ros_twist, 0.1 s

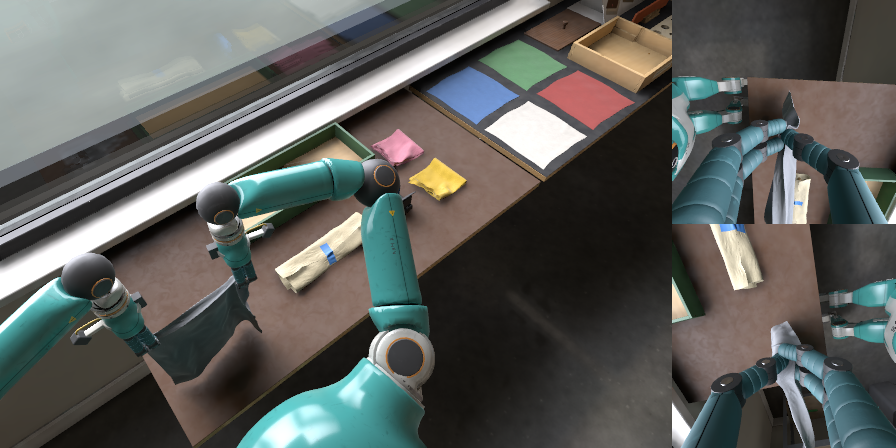R 431 -110 289, 0 0 -100, -98 18 0, 0, tips 0 -4 143, 12 2 144, -12 6 146. L 428 113 288, -1 -1 -100, 100 0 -1, 0, tips 0 6 143, 12 -6 145, -12 -7 146. Base. Camera -88 33 1119, 48 -36 -80, -62 -78 -2

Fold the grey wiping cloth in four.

right_twist: {linear: {x: 0.000, y: 0.000, z: 0.000}, angular: {x: 0.00, y: 0.00, z: 0.00}}
right_gripper: {position: 0.000}
right_thumb: {thumb_x: 0.000, thumb_y: 0.000, thumb_z: 0.000}
right_index: {index_x: 0.000, index_y: 0.000, index_z: 0.000}
right_middle: {middle_x: 0.000, middle_y: 0.000, middle_z: 0.000}
left_twist: {linear: {x: 0.000, y: 0.000, z: 0.000}, angular: {x: 0.00, y: 0.00, z: 0.00}}
left_gripper: {position: 0.000}
left_thumb: {thumb_x: 0.000, thumb_y: 0.000, thumb_z: 0.000}
left_index: {index_x: 0.000, index_y: 0.000, index_z: 0.000}
left_middle: {middle_x: 0.000, middle_y: 0.000, middle_z: 0.000}
cmd_vel: {linear: {x: 0.000, y: 0.000}, angular: {z: 0.00}}
